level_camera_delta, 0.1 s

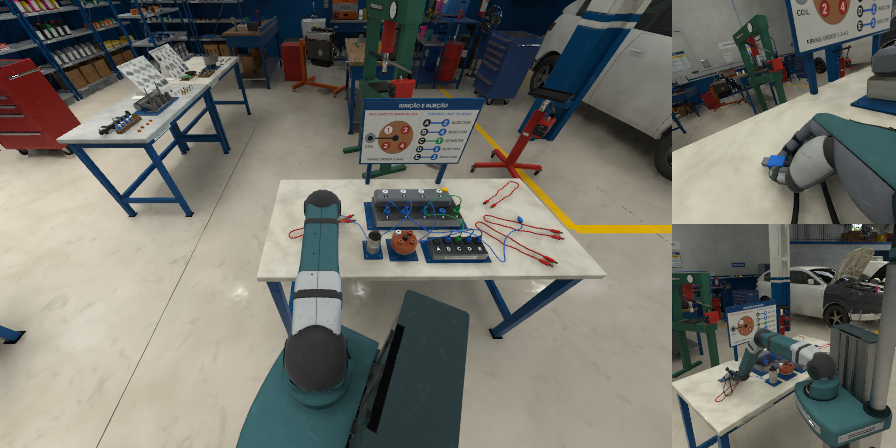R -72 814 893, -56 56 62, 74 0 67, 2, tips 16 35 123, 16 60 124, 7 45 63. Base. Head -65 46. Camera 1626, 0 72 69, 100 0 0

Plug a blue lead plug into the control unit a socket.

R500502500499500500498t501507498i501492498m500500501
